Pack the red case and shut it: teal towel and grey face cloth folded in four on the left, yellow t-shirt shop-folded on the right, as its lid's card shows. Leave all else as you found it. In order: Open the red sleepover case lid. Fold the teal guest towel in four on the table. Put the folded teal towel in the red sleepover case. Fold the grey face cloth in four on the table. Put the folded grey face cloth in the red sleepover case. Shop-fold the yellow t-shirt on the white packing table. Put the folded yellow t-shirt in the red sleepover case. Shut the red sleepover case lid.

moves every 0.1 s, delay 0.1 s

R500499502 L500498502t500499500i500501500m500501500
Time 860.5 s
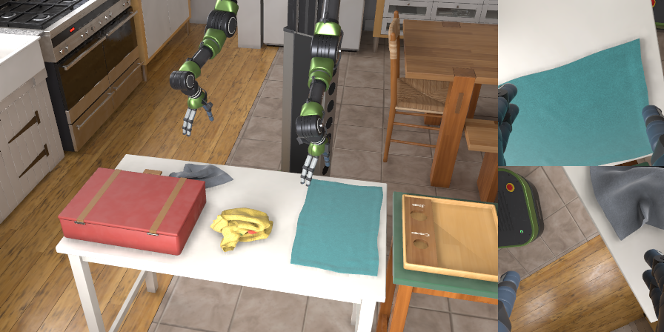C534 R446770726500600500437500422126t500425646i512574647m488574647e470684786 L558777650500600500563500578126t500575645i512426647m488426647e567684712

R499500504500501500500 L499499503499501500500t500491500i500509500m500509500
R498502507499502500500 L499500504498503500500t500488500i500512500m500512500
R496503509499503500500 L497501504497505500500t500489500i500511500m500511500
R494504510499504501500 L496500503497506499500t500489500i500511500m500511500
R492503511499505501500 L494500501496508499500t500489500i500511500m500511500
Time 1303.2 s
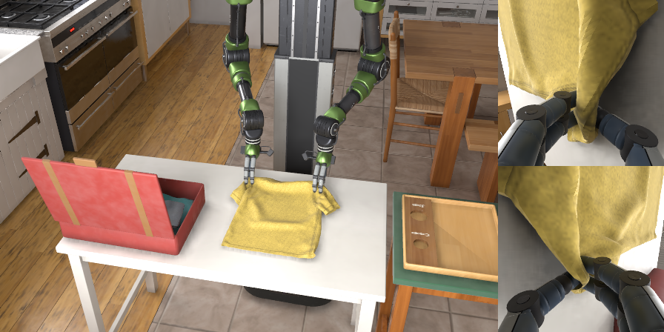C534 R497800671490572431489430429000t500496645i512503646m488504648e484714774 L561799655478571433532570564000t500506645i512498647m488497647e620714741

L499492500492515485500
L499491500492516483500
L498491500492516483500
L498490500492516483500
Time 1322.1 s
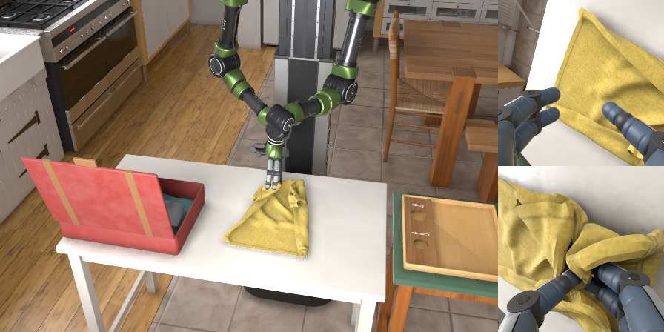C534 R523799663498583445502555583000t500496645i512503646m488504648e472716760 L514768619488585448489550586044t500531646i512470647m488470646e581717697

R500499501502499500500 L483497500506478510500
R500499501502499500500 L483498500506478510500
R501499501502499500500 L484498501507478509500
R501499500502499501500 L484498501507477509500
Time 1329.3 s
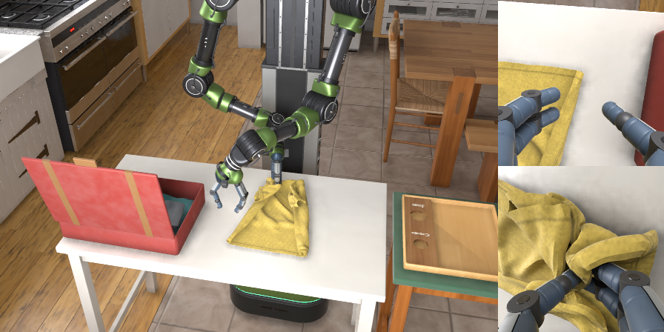C534 R523799663500588453499547588000t500496645i512503646m488504648e448721726 L480773596496598483403500524044t500531646i512470647m488470646e559718664

R501500501e493519502 L500520501e499521499
Re495515502 L500515501e499516499
L501509500e500510499
hold
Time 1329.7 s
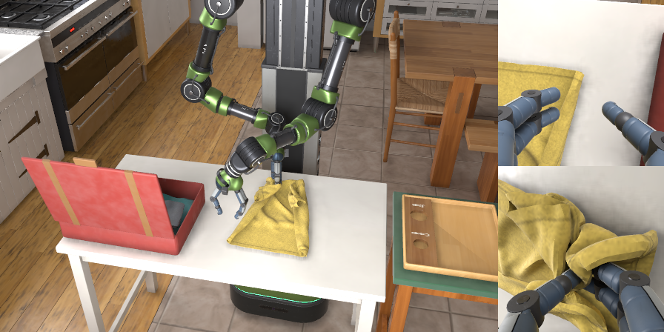C534 R523799663500588453499547588000t500496645i512503646m488504648e446727726 L480780596496598483403500524044t500531646i512470647m488470646e559726664

hold
L501500501
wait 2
L501502501501501500500t500498500i500501500
L501504500502502499500t500494498i500504499m500504499
L502507499504504499500t500498500i500502500m500502500
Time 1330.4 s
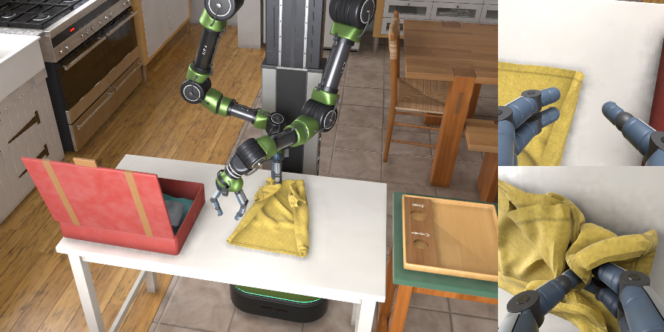C534 R523799663500588453499547588000t500496645i512503646m488504648e445728726 L480780596496598483403500525044t500531646i512470647m488470646e559726664

L503511498505505498500t500495499i500504499m500504500
L503514498507506498500t500502501i500500501m500500501
L503517498508507498500i500499500
L503518498508508498500
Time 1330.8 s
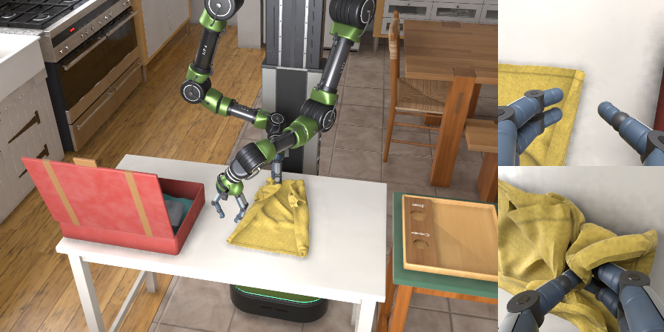C534 R523799663500588453499547588000t500496645i512503646m488504648e445728726 L481783596497599488404501529036t500527645i512473646m488473646e557725661

L503519499507508498500t500501500
L503520499506507498500
L503520499505505498500
L503521499505504499500
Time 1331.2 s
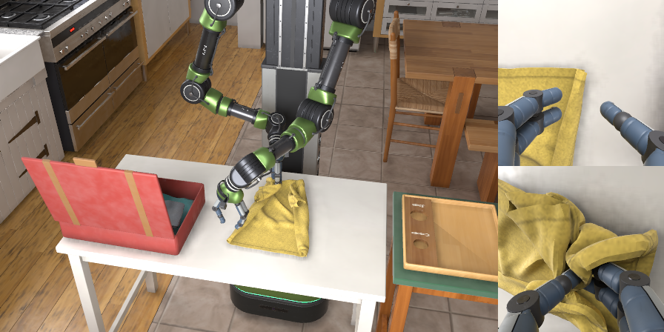C534 R523799663500588453499547588000t500496645i512503646m488504648e445728726 L481789595499600495407500537040t500529646i512472646m488472647e554722656

L502520499
L502521500
L501520501501501500500
L501520501
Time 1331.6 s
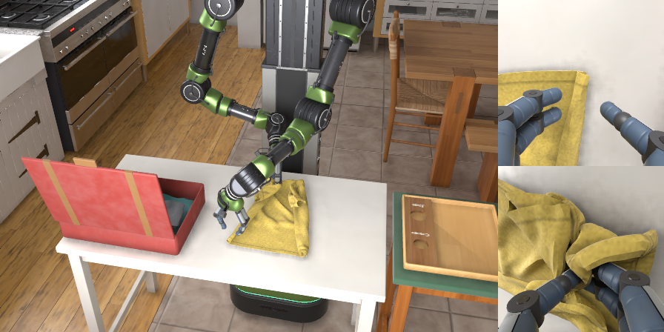C534 R523799663500588453499547588000t500496645i512503646m488504648e445728726 L482797595500600500408500540040t500529646i512472646m488472647e552718652

L501518501
L501514501
L501511501
hold
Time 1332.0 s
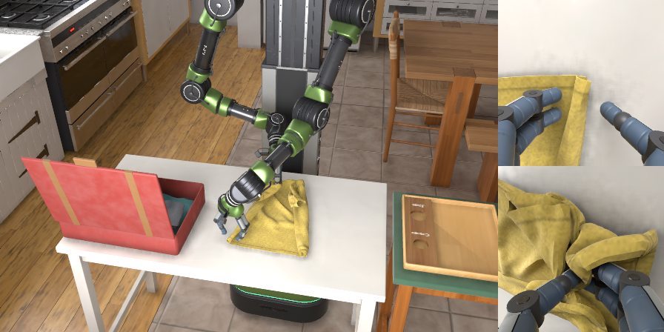C534 R523799663500588453499547588000t500496645i512503646m488504648e445728726 L482802595500600500409500540040t500529646i512472646m488472647e550717650

hold
hold
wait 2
L500500500
L500501500
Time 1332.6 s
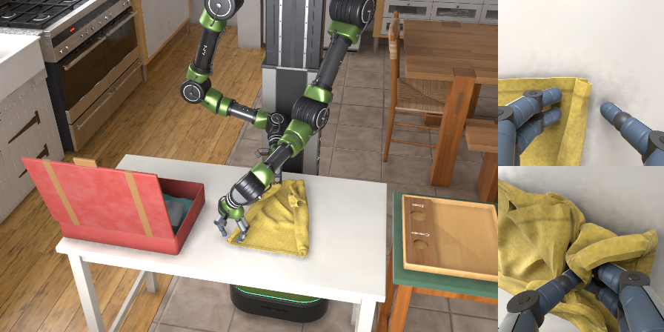C534 R523799663500588453499547588000t500496645i512503646m488504648e445728726 L482803595500600500409500540040t500529646i512472646m488472647e550716649

L500502501
L501502501
hold
hold
Lm500499500
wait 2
Lt500495500i500504500m500505500
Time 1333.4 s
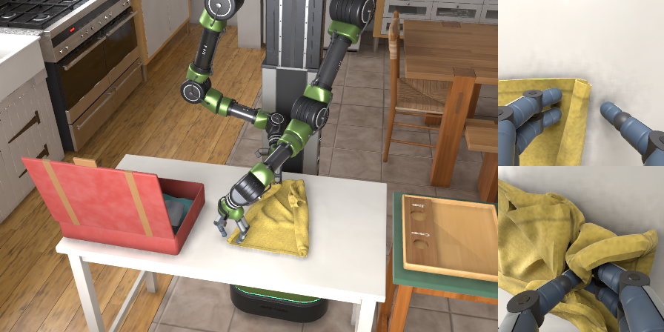C534 R523799663500588453499547588000t500496645i512503646m488504648e445728726 L482804595500600500408500540040t500529646i512472646m488472646e549716649

hold
Lt500495500i500504500
L501501501500500500500t500495500i500504500m500504500
Lt500495500i500504500m500504500
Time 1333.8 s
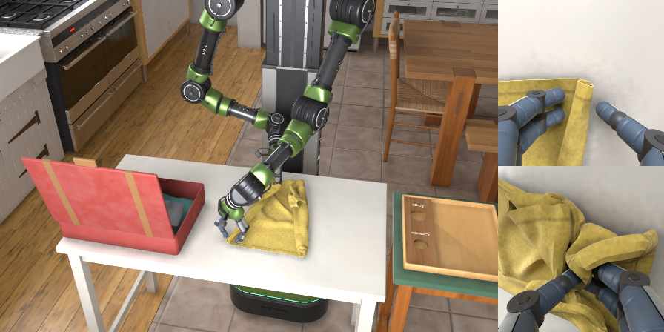C534 R523799663500588453499547588000t500496645i512503646m488504648e445728726 L482804595500600500408500540031t500524645i512475646m488476646e549716649

Lt500495500i500504500m500504500
Lt500495500i500504500m500504500
L501501502t500495500i500504501m500504501
Lt500495500i500504501m500504501
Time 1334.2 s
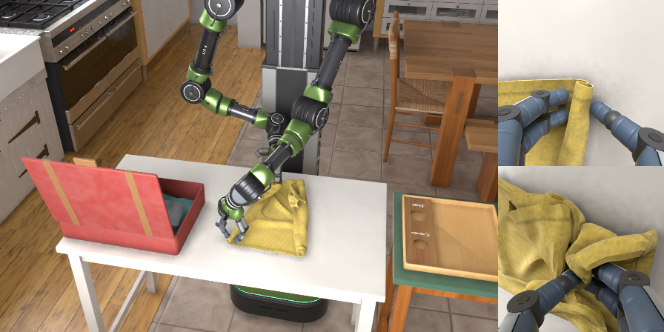C534 R523799663500588453499547588000t500496645i512503646m488504648e445728726 L482804595500600500408500540021t500518646i512480646m488480646e549716649

Lt500495500i500504500m500504500
Lt500495500i500505500m500506500
Lt500495500i500505500
Lt500495500i500505500m500505500
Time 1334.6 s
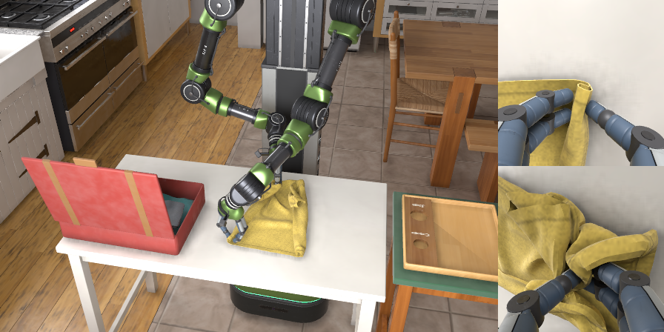C534 R523799663500588453499547588000t500496645i512503646m488504648e445728726 L482804595500600500408500540010t500512646i512484646m488485647e549716649

Lt500495500i500505500m500505500
Lt500495500i500505500m500505500
Lt500494500i500505500m500505500
Lt500494500i500505500m500505500
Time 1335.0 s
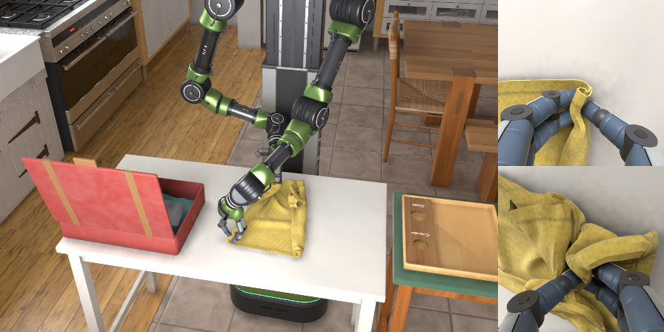C534 R523799663500588453499547588000t500496645i512503646m488504648e445728726 L482804595500600500408500540001t500507646i512489647m488489647e549716649

Lt500498499i500506500m500503500
L501501502i500507499m500501499
Lt500489495i500507497m500507497
Lt500477489i500514493m500516493
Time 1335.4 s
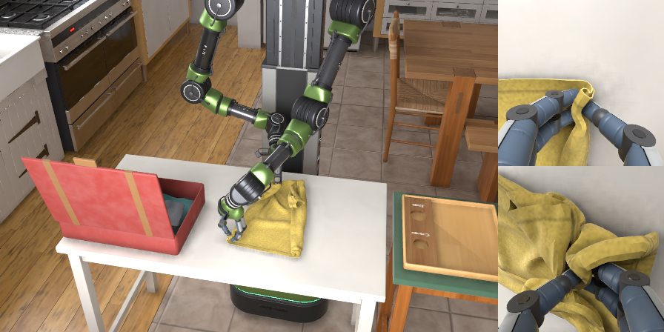C534 R523799663500588453499547588000t500496645i512503646m488504648e445728726 L482804595500600500408500540000t500507647i512491648m488489647e549716649

Lt500468480i500522488m500524488
Lt500468478i500525486m500526486
hold
L501501501i500524487
Lm500525487
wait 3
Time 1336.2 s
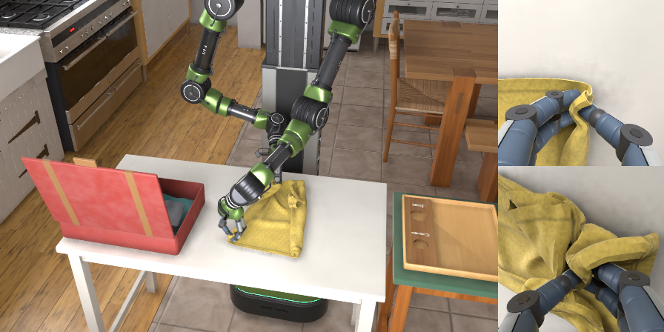C534 R523799663500588453499547588000t500496645i512503646m488504648e445728726 L482804595500600500408500540000t500503646i512492647m488490647e549716649

L501502502
hold
L501501502
hold
hold
hold
hold
hold
L501502501
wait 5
L501500501500500502500
L502499501501500503500
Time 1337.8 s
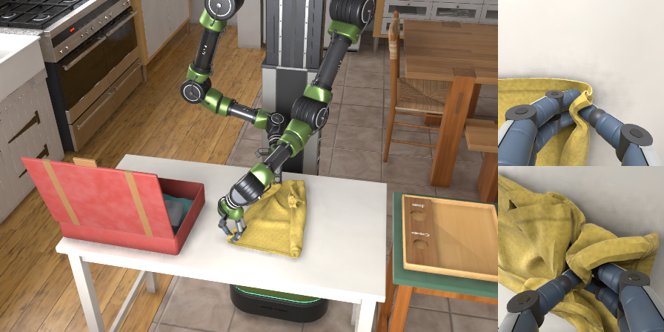C534 R523799663500588453499547588000t500496645i512503646m488504648e445728726 L481804595500600500408500540000t500503646i512492647m488490647e549716649

L502498501502499506500
L503496501502499508500
L504495500503499511500
L504493500503499513500
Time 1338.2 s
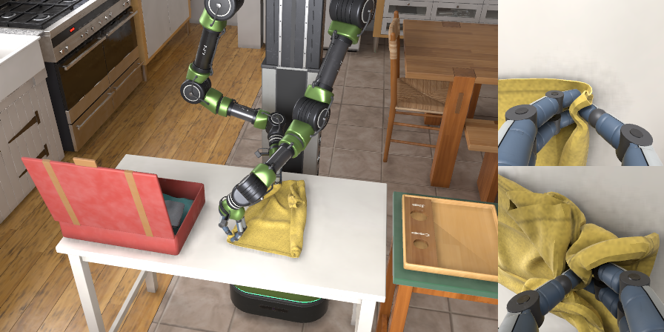C534 R523799663500588453499547588000t500496645i512503646m488504648e445728726 L481803595496600501408495540000t500503646i512492647m488490647e551717650

L504492499504499514500
L505492499504498515500
L505493499504498515500
L506493499504498515500
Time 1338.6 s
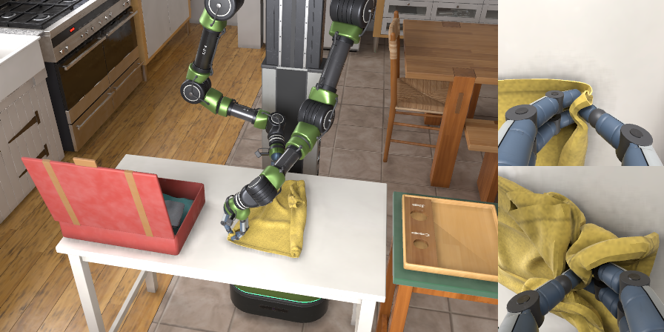C534 R523799663500588453499547588000t500496645i512503646m488504648e445728726 L482801594482598505409482538000t500503646i512492647m488490647e556720651

L506494499504498515500
L506494499503498515500
L506494498503498516500
L507495498503498516500
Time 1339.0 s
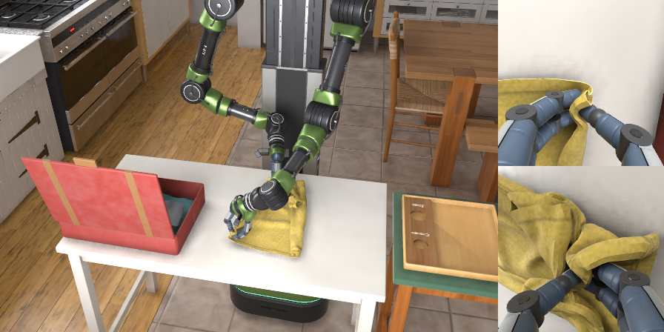C534 R523799663500588453499547588000t500496645i512503646m488504648e445728726 L483800594467594508413466535000t500503646i512492647m488490647e560721652

L508495498503497516500
L509496498503497515500
L509496498503497515500
L510496497503497515500
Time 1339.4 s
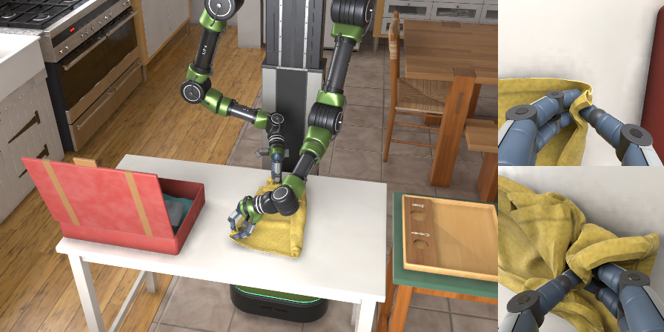C534 R523799663500588453499547588000t500496645i512503646m488504648e445728726 L485798593450586510419450531000t500503646i512492646m488490646e564723651

L510498497504497515500
L511500497505497515500
L511504497505497514500
L512506496505496513500
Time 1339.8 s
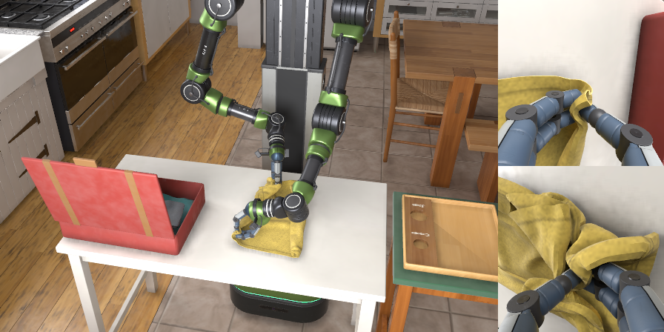C534 R523799663500588453499547588000t500496645i512503646m488504648e445728726 L488797592437577512428436526000t500503646i512492646m488490646e566721648

L511508497504496510500
L509507497503497508500
L507506499502498505500
L506503500502498504500
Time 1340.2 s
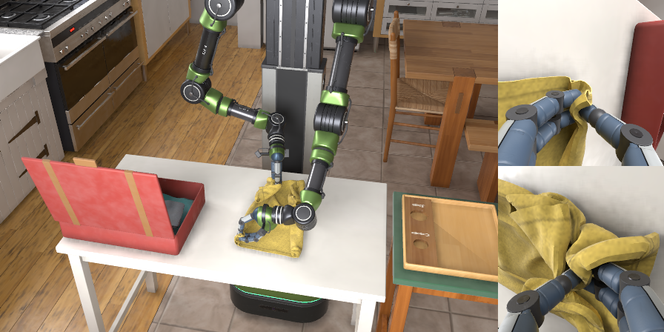C534 R523799663500588453499547588000t500496645i512503646m488504648e445728726 L491799591429569513434428521000t500503646i512492646m488490646e566718642

hold
hold
L501500501500500500500
L501499501
